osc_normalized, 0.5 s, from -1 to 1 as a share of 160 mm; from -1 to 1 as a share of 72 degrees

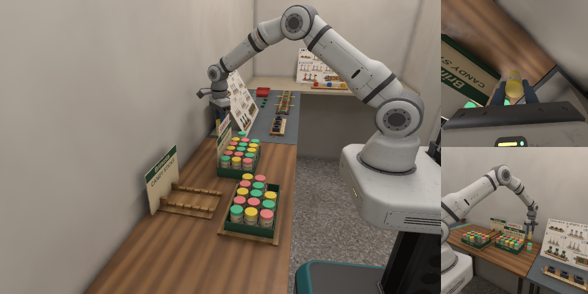R 639 -287 126, 0 0 -100, 62 -78 0, 35. Base. Camera 441 801 569, 16 -88 -45, -99 -16 -4

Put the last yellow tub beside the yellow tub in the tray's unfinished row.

[-0.097, 0.168, 0.720, 0.000, 0.000, 0.000, 0.48, 0.000, 0.000, 0.000]
